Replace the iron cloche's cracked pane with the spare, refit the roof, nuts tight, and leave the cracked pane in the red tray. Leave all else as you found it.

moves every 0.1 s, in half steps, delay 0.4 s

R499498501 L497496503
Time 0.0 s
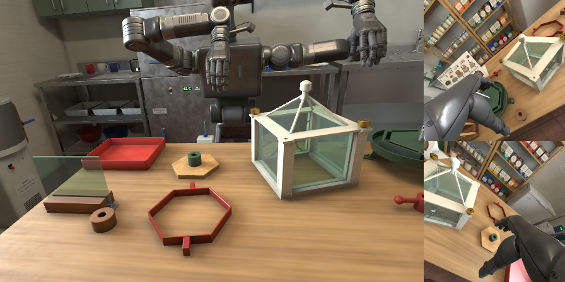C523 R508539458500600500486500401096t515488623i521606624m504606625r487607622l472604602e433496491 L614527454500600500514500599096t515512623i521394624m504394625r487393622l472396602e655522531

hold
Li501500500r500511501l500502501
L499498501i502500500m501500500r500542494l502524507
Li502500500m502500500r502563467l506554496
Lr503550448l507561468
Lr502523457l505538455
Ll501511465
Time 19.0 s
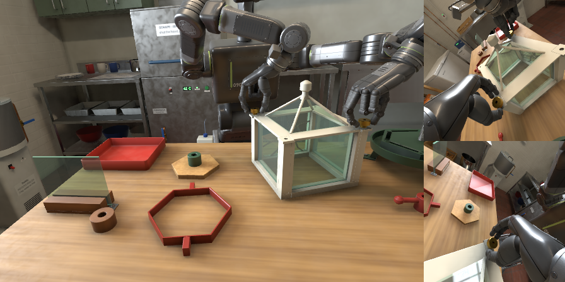C523 R530554433500600500415500553031t515524624i524570626m507570626r490540566l478539559e488486456 L590554393500600500600500504031t515476624i524430626m506430625r490460566l479461560e633520464

R497498500500492500500i500494500 L499498501500492500500i500506500
R499496501500490500500t500504500i500494500m500494500 L497498503500490500500t500496500i500506500m500505500
R497498503500474500500t500501500m500499500e505492506 L497496503500478500500t500501500m500505500
R497498503500456500500t500505499i499496499m500496498 L497498503501462499500t501497499m500501500e532492525
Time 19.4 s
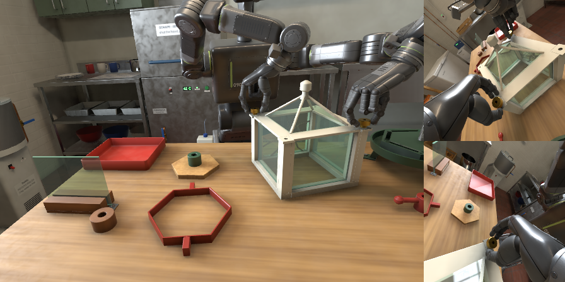C523 R530554434500600500415500552029t515524624i524568626m507569626r490540566l478539559e488486456 L590554394500600500600500504030t515476624i524432626m506431625r490460566l479461560e633520464

R499498501500430500500t501511497i499495498m499494497r500500497l501500498 L500496503500436497500t501490498i499504499m500502499r500500498l500500498
R500498503500408500500t501514496i499494497 L500496503499418499500t502483496i499506498m500504498r500500497l500500497
R498496504500396500500t500510497i499495498m500495498r500500497l501500497e474476513 L498496504499410501500t503483495i498507497m500505497l501500497
R497496503500394500500t499510497r500500497 L497496503499410501500t504483496i498510497m500506498r500500497l501500497
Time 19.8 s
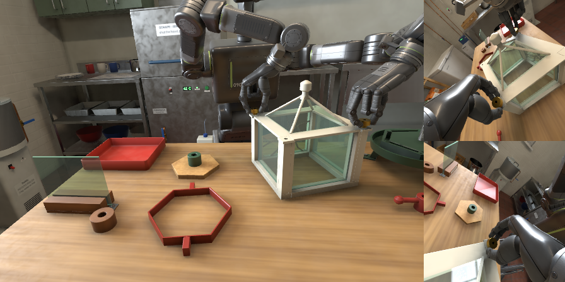C523 R530554433500600500409500541022t515527625i524563626m507565626r490540566l478539559e488485457 L590554394500600500599500516023t514475625i524437626m506437625r490460566l479461560e635520465

R497496503500394500500t499511497i499493498m500494498r500500497l500500498 L494496503500410500500t504489498i498508498m500504499r500500497e516460526
R497496503499392499500t499513496r500500497l500500498 L494496503500410500500t504488497i499509497l500500498
R497496503499392499500t499514496i499492498m500493497r500500497l500500498 L494496503500408500500t504485496i499510497m500505498r500500497l500500498
R497496503500394500500m500492497l500501498e413502507 L494496503500406500500t505483495m500506498l500499498
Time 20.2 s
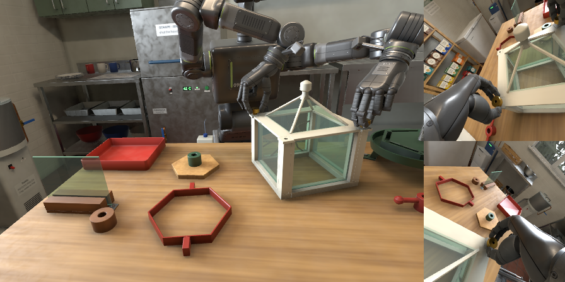C523 R530554434500600500402500480020t516529624i524564625m506564625r490540563l479540557e485482459 L590555394500600500576500565019t513471624i524436626m506438624r490460563l479461557e645517474

R496496501500394500500r500501498l500501498 L494496503500402500500i498510497r500499497l500499498e463460477
R496496501500396500500 L494496503500398500500l500499498
R496496501499402499500r499501498l500501498 L493496501501396499500t506484496e435462459
R496498501500406497500 L494496500501394499500r499499499l500499499
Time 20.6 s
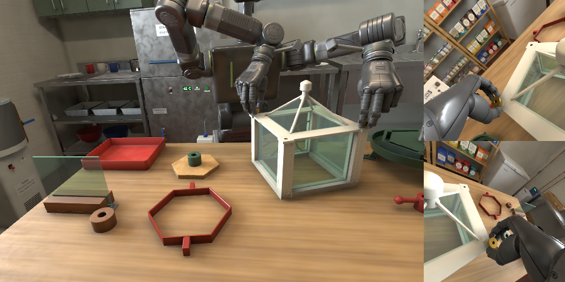C523 R530554434500600500441500419019t516529624i524563625m506564625r490540559l479540554e473479460 L590555394500600500525500597019t513471624i525437626m506438625r490460560l479461554e647509478

R496498501501408499500e410544512 L494496500501394499500
R496498501501410499500t499514496r500502499 L493496501501392499500
R496498501500410500500 L493496501501388499500t508483495r500499499l500499499e399498447
R496498501501412499500 L493498501501388499500
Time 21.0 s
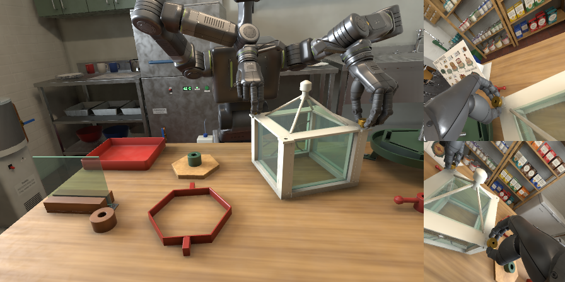C523 R530554434500600500507500400019t516529624i524563625m506564625r490541557l478541552e454483462 L590554394499600500458500591019t513471624i524437626m506438625r490459557l479460552e639502473

R497496500501422499500e470534503 L493496501501400499500e401500461
R497496500500436497500e473542498 L493496501501416499500
R497496500500462497500 L494496503501448499500
Lt504485496m499509496r500499500
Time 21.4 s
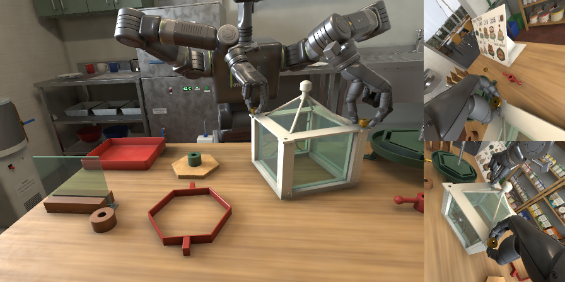C523 R530554434499600499564500423019t515529624i524563625m506564625r490542556l478541551e438492464 L590554394499600500408500539019t513472624i524438626m506438625r490458556l478458551e622500464

hold
hold
L500498503500500500500
hold
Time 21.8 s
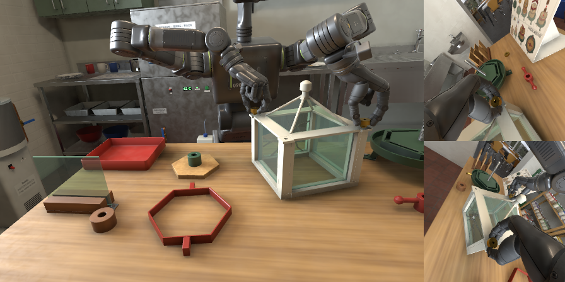C523 R530554434500600499588499452019t515529624i524563626m506564625r490543556l478541551e432499464 L590554394501600500400501491019t516470624i524437626m506436626r490458556l478458551e607501458

Lt502485496m500507497
hold
L500498503500500500500
hold
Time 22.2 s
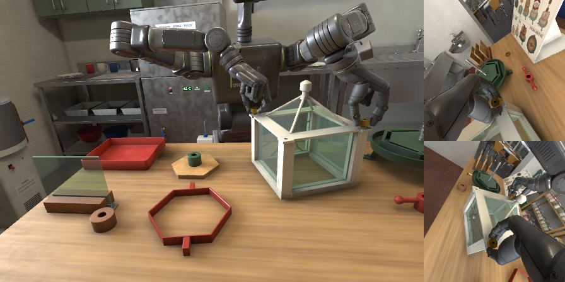C523 R530554434500600499588499452019t515529624i524563626m506564625r490543556l478541551e432500464 L590554394501600499400501491019t517471624i524438626m505437625r490457556l478458551e607501458

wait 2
Rt499509498i499494498m500494498 L497498503500502500500t501489497i499507498m500505498
R499498501501508501500t500503499i500498499m500498499 L496496501501508501500t500497499i500502499m500501499
R499498501501522501500t500499500i500501500m500501500 L496496501501526501500t500501500i500499500m500499500e508482509
R499498501500536500500t500499500i500502500m500501500 L497496503500546500500t500502500i500499500m500499500e522468518
R499498501500558500500t500498500i500502500m500502500 L500496503500572500500t500503500i499499500m500499500
R500498503501576499500t500498500i500502500m500503500 L500498503500594500500t500503500i500498500m500498500
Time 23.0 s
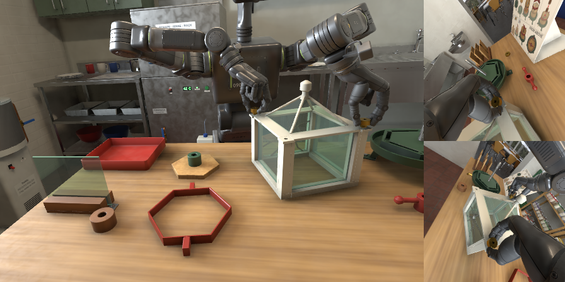C523 R530554434500600499588499452019t515529624i524563626m507564625r490543556l478541551e432500464 L590554394501600499400501491019t517471624i524437626m505437625r490457556l478458551e607501458

R501498501500588500500t500497500i499503500m500504500 L501498501500608503500t500504500i499495499m500496499r500501502l500501501
R501498501500592500500t500498500i499503500e574446491 L501498501499612501500t499503500m501495500r500502503l500502504
R501498501500592500500i500503500r500499501l500499501 L501496501499608501500m501497500r500503504l501503504
R501498501500594500500r500497503l500499504 L500496503500604500500t499500500i500499500r500501506l501501505
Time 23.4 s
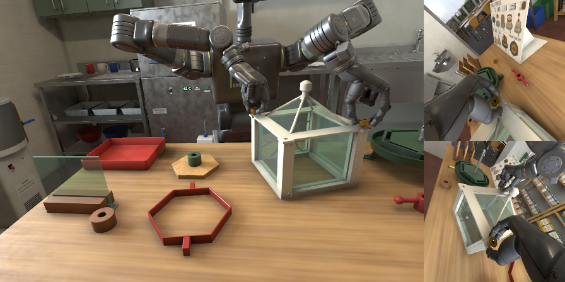C523 R529554434500600500570500428024t515527624i524567626m507567626r490543556l478541551e434495465 L590554394500600500404500529025t516473624i524434626m505434625r490457556l478458551e613496461

R501498501500596500500r500498506l500499503e601460491 L501498501500602500500i500501500r500501505e575532542
R501498501500602500500l501499506 L501498501500604500500i500501500r500500504l500500502
R500498503500606500500t500499501i500499500r500500503l501499504 L501498501499602501500l500500502
R500498503500608500500r500500502l501499504e599490492 L501498501500598503500r500500502
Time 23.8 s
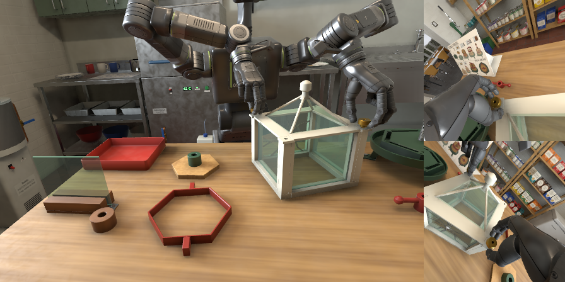C523 R529554434500600500515500401030t515525624i524570626m507570626r490542556l478541552e447485463 L590554394500600500450500586032t516477624i524429625m506430625r490460560l478461554e631497470

R499498501500606500500r500500502l500500502 L500498500500592503500l500500502
R499498501500608500500r500500502 L499498501500590500500
R497500503501608499500r500500502e568514491 L499498501500590500500e492538480
R497500503501608499500r500500502 L499498501500592500500
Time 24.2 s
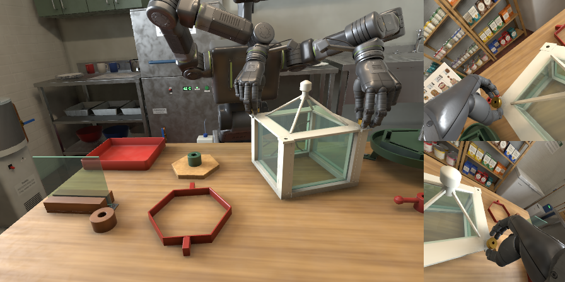C523 R530554434500600499448500415031t515524624i524570626m507570626r490540562l479539558e466479462 L590554394501600500517500598031t515476624i524430625m506430625r490460565l478461558e644504478

R499498501500606500500 L497496500499594501500l501500500
R499498501500604500500 L497500503499592501500
R499498501500596500500 L497498503499586501500
R497498503500580500500 L497498503500574500500e435506451
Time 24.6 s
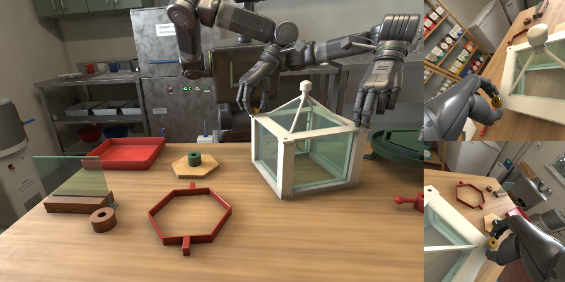C523 R530554434500600500404500473031t515524625i524569626m507570626r490540565l478539559e482480460 L590554394500600501571499570031t515476624i524430625m506430625r490460566l478461559e647512477

R497498503500548500500 L496496504499546499500
R497498503500520500500 L497496503
hold
hold
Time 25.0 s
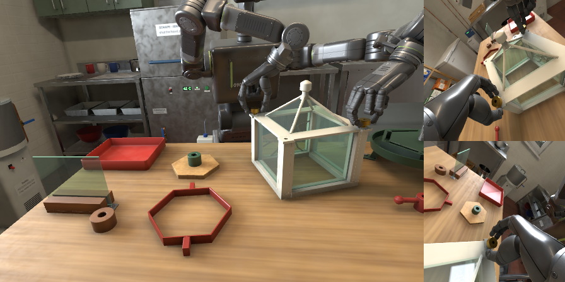C523 R530554434500600500408500540031t515524625i524569626m507570626r490540566l478539559e488484457 L590554394499600500598501517031t515476624i524430625m506430625r490460566l479461559e638518468

L499498501500500500500
hold
hold
R497498503499496499500t500507500i500494500m500494500 L497498503500498500500t500495500i500504500m500505500
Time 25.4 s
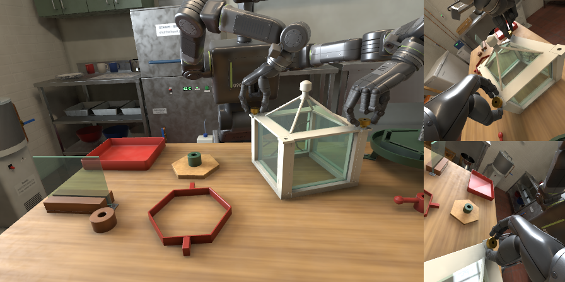C523 R530554434500600500416500554031t515524625i524569626m507570626r490540566l478539559e488486456 L590554394500600500600500503031t515476624i524430625m506430625r490460566l479461559e633518464

R497498503499494499500 L497498503500494500500m500509500
R499498501500492500500t500507500i500494500m500494500 L498498504500492500500i500504500m500504500
R499498501500490500500t500503499i499498499m500499499 L497498503499490499500t500501500i500504500m500505500
R497498503500476500500t501508497i499496498m499497498r500500499l501500499 L499498501499478499500i500504500
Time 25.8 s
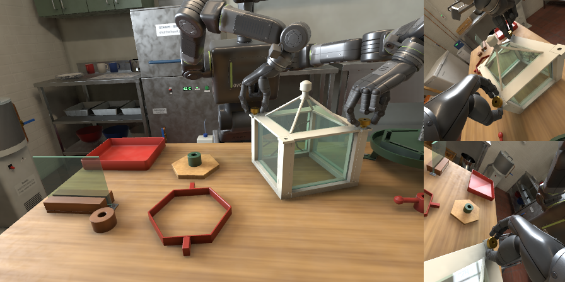C523 R530554434500600500415500553030t515524625i524569626m507570626r490540566l478539559e488486456 L590554394500600500600500503031t515476624i524430625m506430625r490460566l479461559e633518464

R497498503500456500500t501514496i499493498m499494497r500500497l501500497 L499496501500462500500t500498500i500499500m501500500
R497496503500430500500t501517495i499492498m500493497 L500496503500438500500t501491498i499501499m500501499r500500499l500500499
R497496503500408500500m500494498r500500497 L500496503500418500500t501485496i499504498m500504498r500500497l500500497e552480547
R497496503500396500500i499492498r500500497l500500498 L498496504500410500500t502484495i499507498m499507497
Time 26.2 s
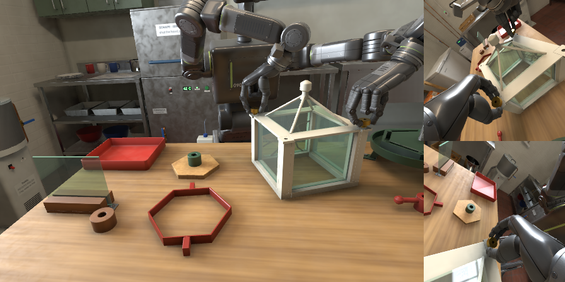C523 R530554434500600500412500547021t515529625i524565626m507565626r490540566l478539559e488486457 L590554394500600500600500510023t515474625i524436625m506437625r490460566l479461559e634518465

R497496503500392500500m500493498l500500498 L496494504500408500500t503486496i499508498r500500497l501500497
R496496501500392500500t500516495r500500497l500501498e449482509 L494494503500410500500m500507497r500500497l501499498e516456529
R496496501499394499500 L494494503500410500500i499508498r500500497l501499498
R497496503499394499500r500501497l500501498 L494494503500410500500t504486496r500500497l500500498
